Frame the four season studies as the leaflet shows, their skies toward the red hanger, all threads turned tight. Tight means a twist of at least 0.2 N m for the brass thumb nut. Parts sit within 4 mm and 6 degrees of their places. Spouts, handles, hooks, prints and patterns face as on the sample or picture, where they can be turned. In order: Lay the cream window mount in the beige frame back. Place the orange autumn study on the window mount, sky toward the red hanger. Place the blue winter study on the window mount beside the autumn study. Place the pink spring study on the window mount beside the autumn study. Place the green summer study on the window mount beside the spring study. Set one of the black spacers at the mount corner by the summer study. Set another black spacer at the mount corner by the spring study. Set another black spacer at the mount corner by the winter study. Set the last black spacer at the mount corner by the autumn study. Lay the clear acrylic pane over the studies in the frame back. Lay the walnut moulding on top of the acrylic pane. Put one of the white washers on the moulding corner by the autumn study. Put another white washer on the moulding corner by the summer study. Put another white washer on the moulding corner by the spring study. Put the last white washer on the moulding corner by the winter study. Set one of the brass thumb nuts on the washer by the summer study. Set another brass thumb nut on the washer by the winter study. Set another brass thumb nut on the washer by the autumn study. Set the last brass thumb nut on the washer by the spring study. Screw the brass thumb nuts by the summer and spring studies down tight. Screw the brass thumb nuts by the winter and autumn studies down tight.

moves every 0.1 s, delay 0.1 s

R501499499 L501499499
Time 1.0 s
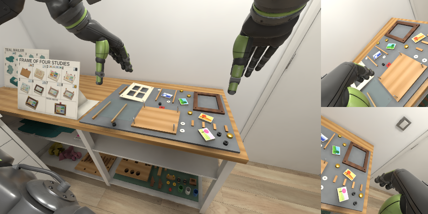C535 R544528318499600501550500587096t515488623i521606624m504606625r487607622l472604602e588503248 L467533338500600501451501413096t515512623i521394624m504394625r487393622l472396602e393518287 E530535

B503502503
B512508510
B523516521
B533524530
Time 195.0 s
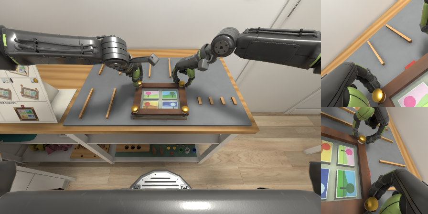C554 R524593351500600500414500550030t515525624i524569625m506569625r490540566l478539560e605534295 L475593351500600500500500400030t515476624i523431626m506431626r490460566l478461559e403529298 E500554

R501499499500456500500 L500499500500456500500
R499499500500452500500 L500499500500452500500e542498518
R498498500500449500500 L500499499500450500500e545497516
R499498500500448501500 L500499499500449500500
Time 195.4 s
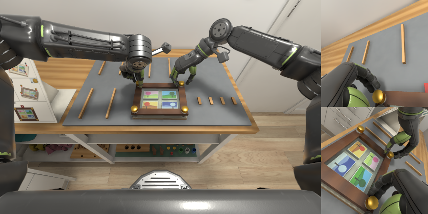C554 R525593351501600500401500487030t515525624i524569625m506569625r490540566l478539560e599548301 L475593351500600500561500421030t515476624i523431626m506431626r490460566l478461559e418527305 E500554

R500499499500449501500t500502500i500497500m500498500e452501523 L500499499500449501500t500497501i500503500m500502500e544497509
R499499499500449500500t500504500i500498500m500499500 L500499499500449501500t500496499i500503499m500503499l501500500
R499498500501449499500t500501500i500498500e444493517 L500498500500450500500t500498500i500503500m500503500e537502505
R499498500501456499500t500506500i500495500m500491500 L499500500500457500500t500495500i500505500m500505500e529503503
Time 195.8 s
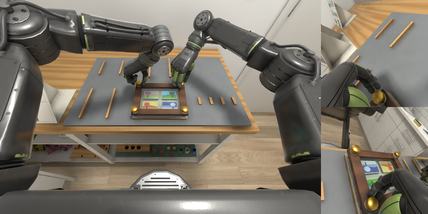C554 R524593351499600499437499422026t515527624i524567625m506568625r490540566l478539560e580549310 L476593350500600500599500485025t515473624i523433625m506433625r490460566l479461559e436527309 E500554

R500497500500466499500t500503500 L499498500501467500500t500497500m500505500e522502502
R500498499500479499500t500504500i500495500m500496500 L500499499501480500500t500501500i500506500m500505500
Ri500498500 L500499499500492500500t501497499i500502499m500502499
Rt500511497i499495498m500496497r500501498l501501498 L500499499t502488497i499505498m500504498r500500499l500500499
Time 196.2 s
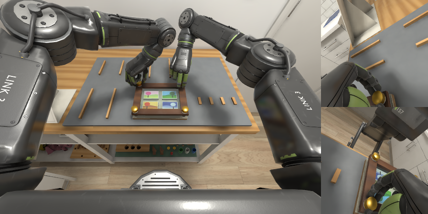C554 R524593351499600499475499403021t516529625i524564626m506564626r490540566l478539560e565547313 L476593351500600500596500527021t514474624i524437626m506437626r490460566l479461559e446527310 E500554

Rt501518494i498491497m500492496r500500497 Lt503479494i499507497m500507496r500500497l500500497
Rt501520493i498490497m500490496l501501497 L500499499500501500500t503477493i499510497m499509496
R501499499501509500500t502520494i498488497m500489496r500500497 L499499499500510500500r500500497
R501499498501521500500r500500497l500500498 L499499499500521500500m499509496r500500497l501499498
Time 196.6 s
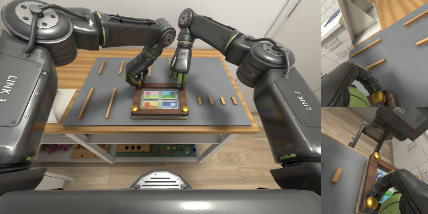C554 R524593351500600500473500404018t515531624i524564626m506564625r490540564l479540557e564547313 L476593351500600500597500525018t514471624i524437625m506438625r490460563l479461557e446528310 E500554

R501499498500535500500t502518494m499488495r500500497l500500498 L499499498500534500500i498510497l501499498e485486495
R501499499500546499500t503519493r500500497l500500498 L499499498500545500500r500500497l501499498
R501499498500551500500e551501485 L499499498500550500500r500500497l500500498
R501500498501552500500r500501497l500501498 L499499498500551500500
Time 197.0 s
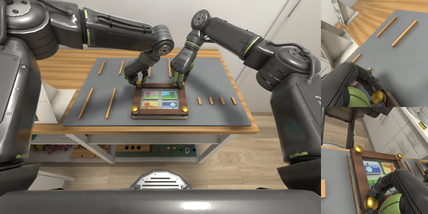C554 R524593351501600500427501431017t514532624i524564626m506564625r490540560l479540554e578549311 L476593351500600500596500471018t516471624i524437625m505438624r491460560l479460554e439523308 E500554

R500500498501553500500 L498499498500551499500r499499497l500500498e462490488
R500500498501553500500 L498500498499551499500
R500500498501550501500t504519494m500489496r500501498l500501498e535489477 L498500498499549500500
R500500498500547501500e525479480 L499500498500547500500t499480493i498512496r500499499l500499499
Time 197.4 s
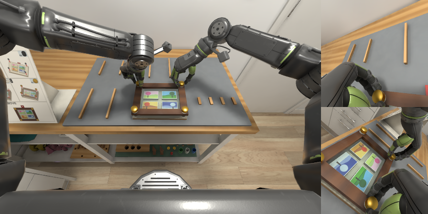C554 R524593351501600500400501500017t514532624i524564626m506564625r490541558l478541553e598547302 L475593351500600500551500414017t517470624i524436626m505438624r490459557l479459552e423519303 E500554

R500500498500545500500 L499500498500544499500
R500500498501541500500i498489496r500501499 L498500498500540499500e466508485
R500500498501538500500 L498500498500537500500r500498499
R500500498500537500500 L499500498500536500500
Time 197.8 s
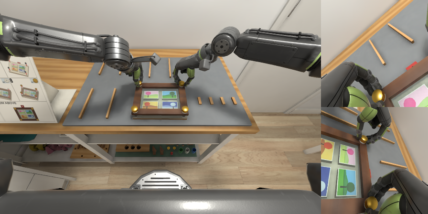C554 R525593351500600500419500559017t515531624i524564626m506563625r490542556l478542551e606537295 L476593351500600500490500400017t517469624i525436626m505438625r490458556l478459551e407521297 E500554

R500500498500537499500e494494503 L499500498499536499500t498482494m501509497e481505489
R500500498501537499500 L498499499499536499500
R500500499501536500500 L499499499500536499500
R500499499500535500500 L499499499500535499500e487528500
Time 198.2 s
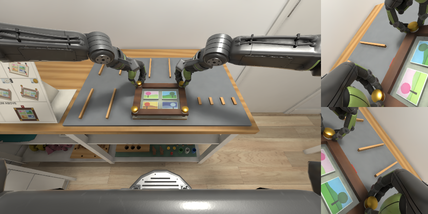C554 R524593351500600500461500592017t515531624i524564625m506563625r490542556l478542551e604533295 L475593351500600500441500419017t515468623i525436626m506436626r490457556l478458551e399523292 E500554

R500499499500535500500 L499499499500534499500i497513495m500512495e490540505
R500499499500537499500 L499499499499536500500
R500499499500539499500e466492517 L499499499499538500500
R501499499501541499500 L500499499500541499500
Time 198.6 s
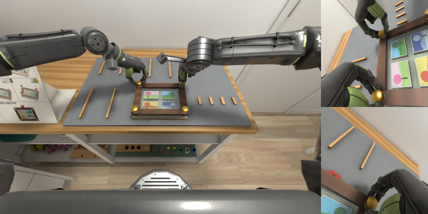C554 R524593351500600500513500599017t516531624i524564625m506563625r490542556l478542551e595530301 L475593351499600500409499459017t514469624i525437625m507436626r490457556l478458551e396536294 E500554

R501499500501546499500 L500499499500546499500t502483494i497513496
R501499500500550499500e457501516 L500499500499550500500
R501499500500551499500e455496512 L500499500499551500500
R501498500501552499500e455492508 L500498499499551500500
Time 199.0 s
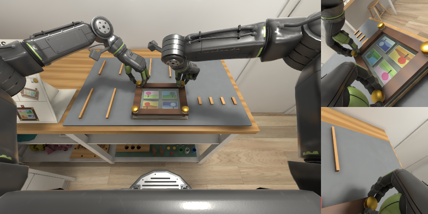C554 R524593351500600500573500568017t516530624i523563625m506562625r490542556l478542551e578529308 L475593351500600500404499527017t514469624i524437625m507436626r490457556l478458551e405545301 E500554

R501498500501552499500e459496506 L500498499500551500500
R502498500501548500500t501513496i499494498m500495498e464498504 L500498499500548500500t502489497i498508498m499507497
R502498500501540500500t500502500i500499500m500499500 L500498499500540500500t500498500i500501500m500501500
R502498500500524500500t501499500i500502500m500502500e482497500 L500498499500523500500t500502500i500498500m500498500
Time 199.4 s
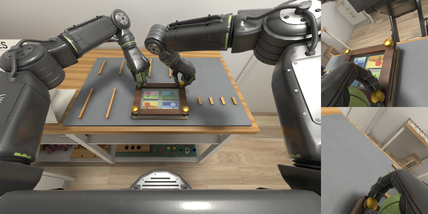C554 R524593351500600500600500503018t515529624i523563625m506562625r490542556l478542551e561527310 L475593351500600500445500583018t514469624i524436626m506436626r490457556l478458551e425547310 E500554

R501498500500499500500t501497500i500505500m500504500 L500498499500498501500t500504500i500496500m501496500
R501498499500476500500t501497499i500506500m500507499r500499502l500499501e508485495 L500499498500477501500t500504500i500496500m501496500
R501499499499460501500t501497499r500497503l500500503 L500499498500461500500t500503500e460501489
R501499498499452501500m500503500r500499506l500499503e531490493 L500499498501452500500i500498500m500498500r500501501l500500501
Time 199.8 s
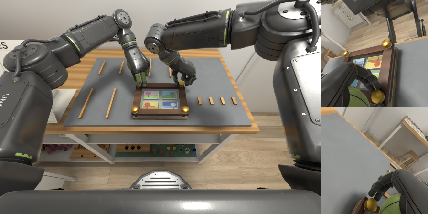C554 R524594351501600500599499514028t516525624i523568625m506567625r490541557l478541552e559524309 L475594351500600500436500577026t514473624i524432626m507432626r490457556l478458551e426547311 E500554

R500500498499449501500t500499500r500499504l501498506 L500499498500449500500r500502504e449496477
R501500498499449501500r500500503 L500500497500448500500t501501500l501502505
R501498498500449501500r500500502l500500503e542494487 L501498498500448499500r500502506l500501503
R501499498500450501500t499501500r500500502l500500502 L501498498501449499500t501501501r500500504l501503504
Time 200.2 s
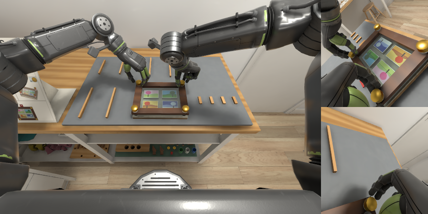C554 R524592351500600500563500578031t516523624i523569625m506569625r490540562l479539557e574519306 L475592351499600500401499514029t514474624i524431626m507430626r490459559l479460554e406544302 E500554

R501500499500455500500r500500502 L501499498501454499500r500500503l501502503e478478481
R501501499499459500500r500500502 L501500498500459499500r500500502
R501500499499462501500r500500502l501500501e532507486 L501498498500462500500r500500502l500500502
R501499499500464501500 L501498498500464500500r500500502
